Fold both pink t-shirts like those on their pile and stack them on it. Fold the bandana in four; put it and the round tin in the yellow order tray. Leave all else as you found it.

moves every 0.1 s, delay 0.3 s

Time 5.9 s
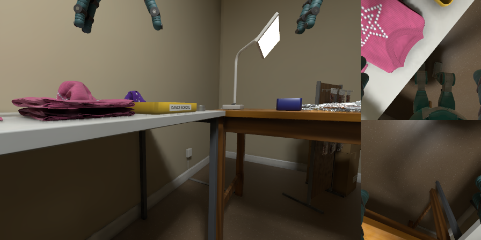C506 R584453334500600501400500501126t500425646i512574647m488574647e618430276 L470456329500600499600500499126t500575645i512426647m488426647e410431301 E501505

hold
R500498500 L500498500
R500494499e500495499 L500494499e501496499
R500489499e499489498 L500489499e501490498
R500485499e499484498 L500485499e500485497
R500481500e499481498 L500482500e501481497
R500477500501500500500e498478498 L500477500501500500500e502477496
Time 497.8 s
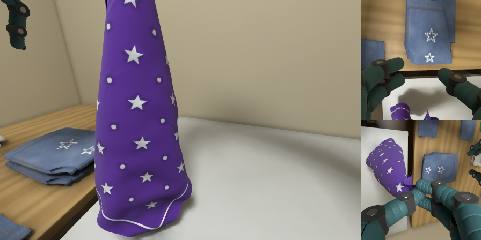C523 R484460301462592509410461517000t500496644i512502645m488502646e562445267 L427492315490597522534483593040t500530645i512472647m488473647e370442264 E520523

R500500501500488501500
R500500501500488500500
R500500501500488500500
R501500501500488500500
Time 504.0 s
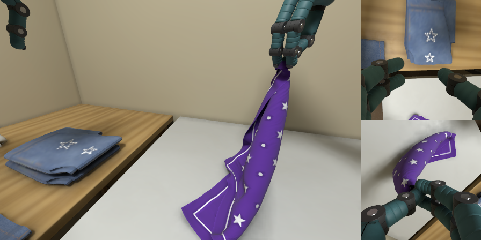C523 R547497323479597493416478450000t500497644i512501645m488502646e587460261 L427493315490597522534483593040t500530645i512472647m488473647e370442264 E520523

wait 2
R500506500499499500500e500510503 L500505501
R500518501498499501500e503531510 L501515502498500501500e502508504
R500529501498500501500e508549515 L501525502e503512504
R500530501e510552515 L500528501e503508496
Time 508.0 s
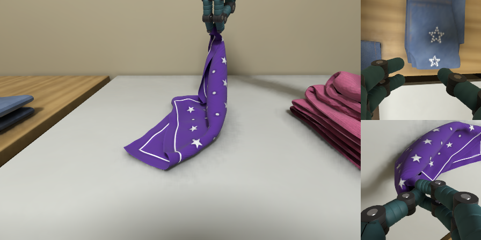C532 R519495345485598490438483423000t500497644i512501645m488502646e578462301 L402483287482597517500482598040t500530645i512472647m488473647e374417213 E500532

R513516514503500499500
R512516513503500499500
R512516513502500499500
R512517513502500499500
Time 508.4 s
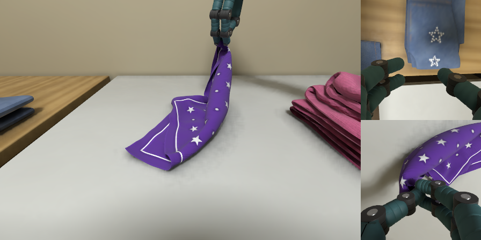C532 R525502351488599493438487423000t500497644i512501645m488502646e580461301 L402484287482597517500482598040t500530645i512472647m488473647e374417213 E500532

R511517512503500499500
R511517512503500499500
R512518512502501499500
R511519512502500499500
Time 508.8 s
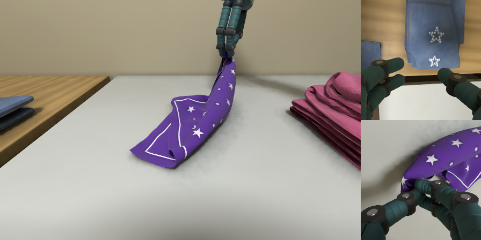C532 R530509357489599496438490422000t500497644i512501645m488502646e581464300 L402484287482597517500482598040t500530645i512472647m488473647e374417213 E500531

R510518512502500499500
R509518512502500499500
R509517510502500499500
R508516509502500499500
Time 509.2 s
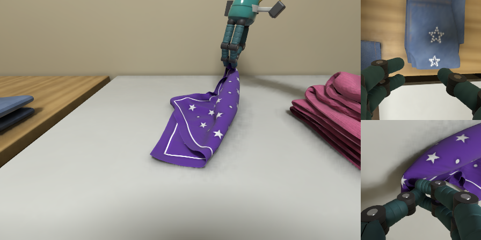C532 R535517362491600500437494422000t500497644i512501645m488502646e581467300 L402484287482597517500482598040t500530645i512472647m488473647e374417213 E500532

R506513507
R505511506502500499500
R504509505
R503507504
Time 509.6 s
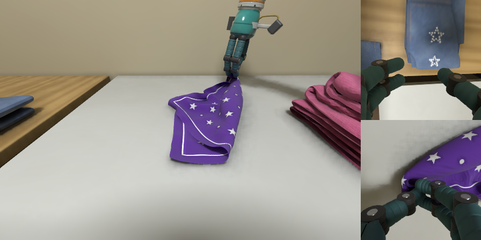C532 R539524367492600502437496422000t500497644i512501645m488502646e579470300 L402484287482597517500482598040t500530645i512472647m488473647e374417213 E500532

R502504502
hold
hold
hold
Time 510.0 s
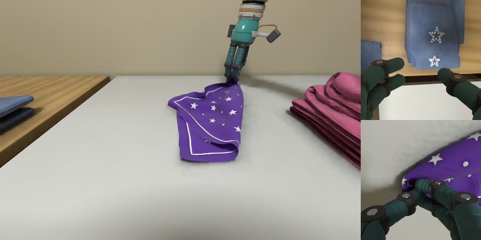C532 R541528369493600503437498422000t500497644i512501645m488502646e578471300 L402484287482597517500482598040t500530645i512472647m488473647e374417213 E500532

hold
L500500501t500499500i500501500m500501500
L503501503499502500500
L506502505499504500500
L509503506499505501500t500499500
L511502508499507501500
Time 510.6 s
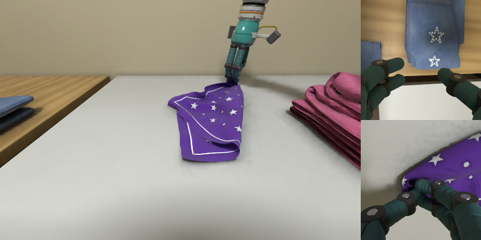C532 R541529369493600504437498422000t500497644i512501645m488502646e578471300 L402484287482597517500482598040t500529645i512472647m488473647e374417214 E500532

L513503510499508501500
L514505511499509501500
L515506511498509501500
L515505511498509501500e488564550
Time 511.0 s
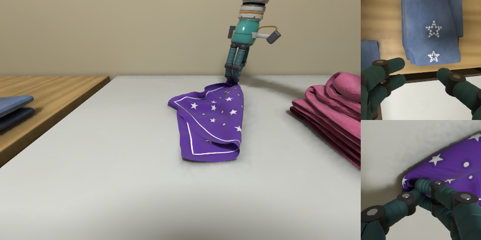C532 R541529369493600504437498422000t500497644i512501645m488502646e578471300 L405484290483597517508484598038t500528645i512472647m488473647e371422220 E500532

L518506514498510501500e500544545
L522506515498513502500e508526542
L525508517498515502500e512516538
L527509518498516502500e515509536
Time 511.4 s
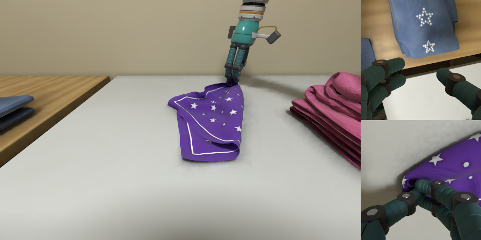C532 R541529369493600503437498422000t500497644i512501645m488502646e578471300 L412486295484597517522487597038t500528645i512473647m488473647e364444238 E500531

L527510519497516502500e516506534
L527510519497517502500e517502531
L527509519498517502500e517498527
L527510518498517502500e519496526
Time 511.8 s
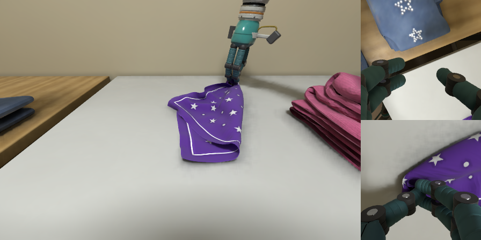C532 R541529369493600504437498422000t500497644i512501645m488502646e578471300 L422490302485597517542490590038t500528645i512473647m488473647e369452255 E500531

L526511518498517502500e518499524
R500501500 L526512518498516502500e519503524
L527511518498516502500e520501523
L527511518498517502500e521502522
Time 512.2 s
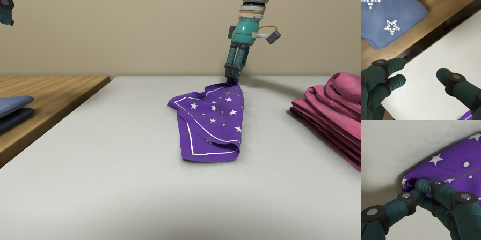C532 R541529369493600504437498422000t500497644i512501645m488502646e578471300 L433494311486598516564496577038t500528645i512473647m488473647e376452268 E500531

L528512518497517502500
L529514519497517501500
L530514520498517501500
L531515521498516502500
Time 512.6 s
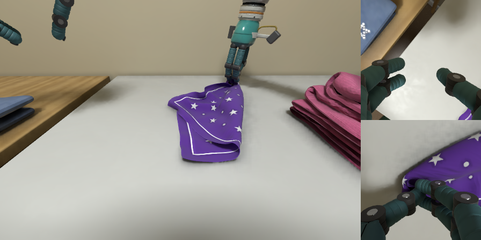C532 R541529369493600504437498422000t500497644i512501645m488502646e578471300 L445499319487598516581501559038t500528645i512473647m488473647e386453279 E500531

L532515520498516502500
L532516520498517502500
L530516519498517502500
L529516518498516502500
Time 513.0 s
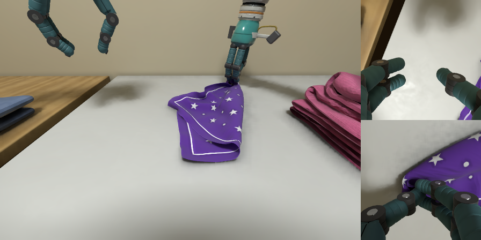C532 R541529369493600504437498422000t500497644i512501645m488502646e578471300 L458505328489598514593505536038t500528645i512473647m488473647e398458289 E500532

L527516517498516502500
L526516515497517502500
L523516513498517501500
L520516512498517501500
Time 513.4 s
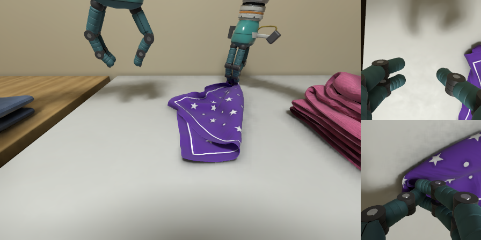C532 R541529369493600504437498422000t500497644i512501645m488502646e578471300 L471512336489599513599509512038t500528645i512473647m488473647e411461296 E500532

L515515509498516502500
L512515506498516502500
L509514504498516502500
L507514502498515501500
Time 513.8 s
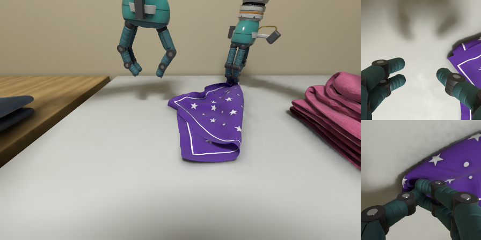C532 R541529369493600504437498422000t500497644i512501645m488502646e578471300 L481520342490599511598512486038t500528645i512473647m488473647e422464300 E500532

L506512502498514501500
L505511502498513502500
L504509501498511502500
L503508501498510501500
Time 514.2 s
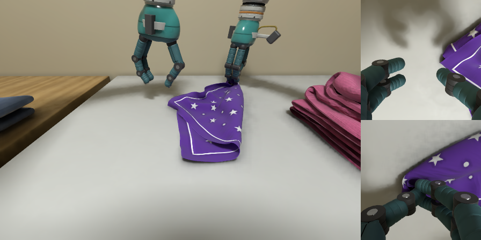C532 R541529369493600504437498422000t500497644i512501645m488502646e578471300 L485526345490599510592513463038t500528645i512473647m488473647e428467300 E500532

L502508501499509500500
L501507500499507501500
L501505500499506501500
L501504500499505500500
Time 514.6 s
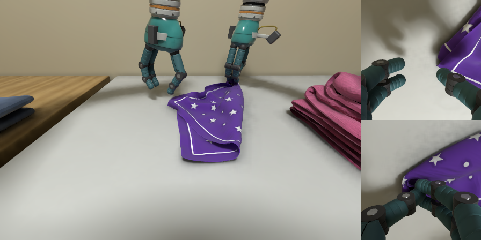C532 R541529369493600504437498422000t500497644i512501645m488502646e578471300 L487530345489599509583514446038t500528645i512473647m488473647e431468301 E500532

L500503500500504500500
hold
hold
hold
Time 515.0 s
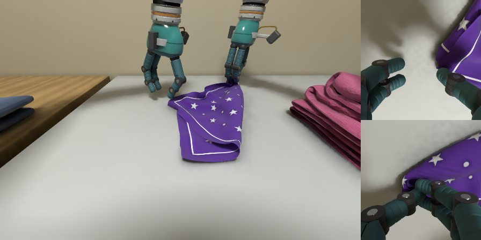C532 R541529369493600504437498422000t500497644i512501645m488502646e578471300 L488532345489599508578514438038t500528645i512473647m488473647e431469301 E500532

L500501500
L500503500
L500506500
L500507500
L499507500
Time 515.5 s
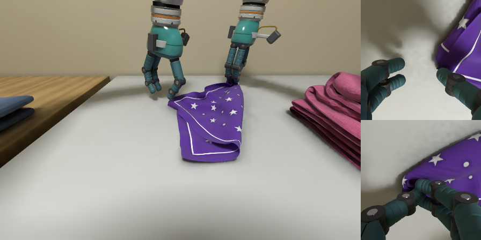C532 R541529369493600504437498422000t500497644i512501645m488502646e578471300 L487533345489599509577514437038t500528645i512473647m488473647e431469301 E500532

L499507500
L500508500
L500506500
L500504500
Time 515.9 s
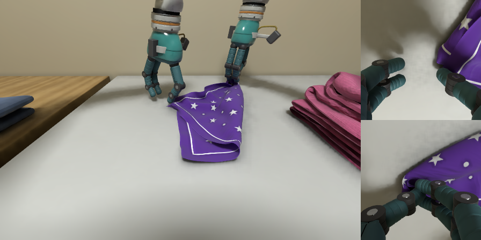C532 R541529369493600504437498422000t500497644i512501645m488502646e578471300 L487536345489599509577514437038t500528645i512473647m488473647e431471301 E500532

L499504500
L499503500t500502501
L499502500
hold
L499502500t500503501
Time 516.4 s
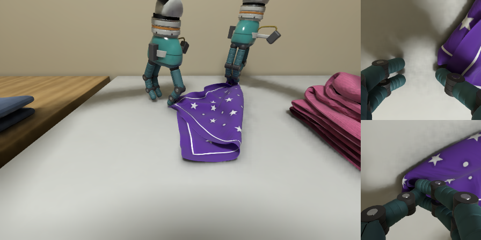C532 R541529369493600504437498422000t500497644i512501645m488502646e578472300 L487537345490599509577513437036t500527645i512473647m488473647e431472301 E500531

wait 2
L499502500t500503501
L497501500
L495501499t500504501
L492502499
L490502498
L489501498
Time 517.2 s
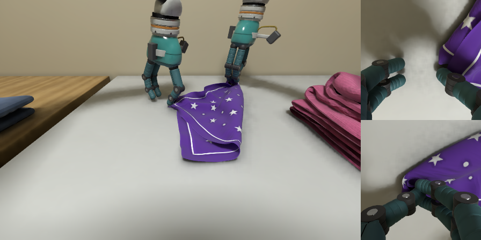C532 R541529369493600504437498422000t500497644i512501645m488502646e578471300 L487537345490599509577513437038t500528646i512473647m488473647e431472300 E500532

L489501498t500501501
L488501499t500500501
L488502499t500499500
L488502498
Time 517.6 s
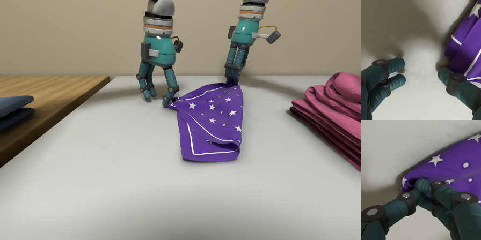C532 R541529369493600504437498422000t500497644i512501645m488502646e578471300 L483537344490599509577513437040t500530646i512473647m488473647e427471300 E500532

L488501498t500499500
L489501498t500499500
L490501499
L492501499
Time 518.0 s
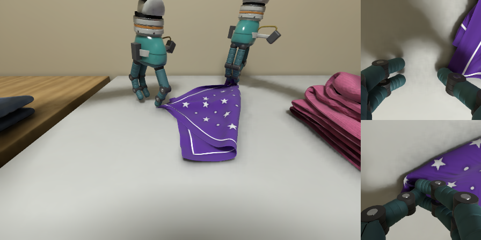C532 R541529369493600504437498422000t500497644i512501645m488502646e578471300 L478537344490599509577514437039t500529646i512473647m488473647e423471299 E500531

L494501499
hold
hold
hold
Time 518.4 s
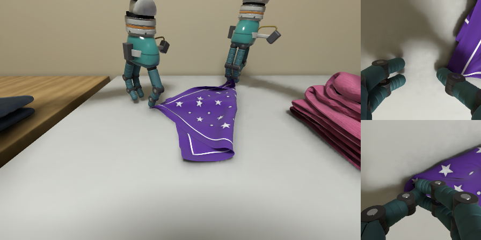C532 R541529369493600504437498422000t500497644i512501645m488502646e578471300 L475537343490599509577514437038t500528646i512473647m488473647e419471298 E500532

L500499500500501500500
L500498500499502500500
L500497500499503500500
L500495500499504500500
L500494500499506499500
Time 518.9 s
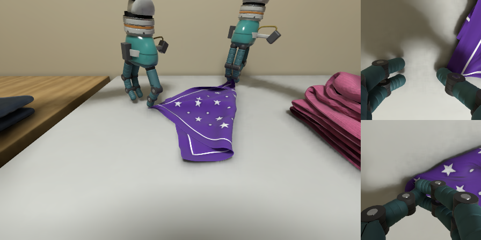C532 R541529369493600504437498422000t500497644i512501645m488502646e578471300 L474537343490599509576513436038t500528646i512473647m488473647e418471298 E500532

L501494501499507499500
L501494501499507499500
L501495500499507499500
L500497500499507499500
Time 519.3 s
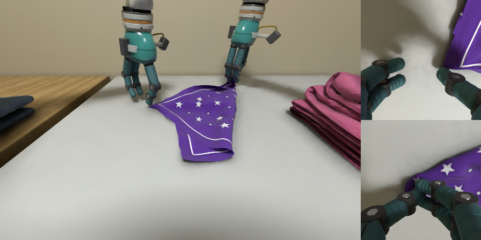C532 R541529369493600504437498422000t500497644i512501645m488502646e578471300 L474535343491599508571512431038t500528646i512473647m488473647e418470298 E500531

L500498500499507499500
L502499500499507500500
L504500499498507500500
L505500497498507499500
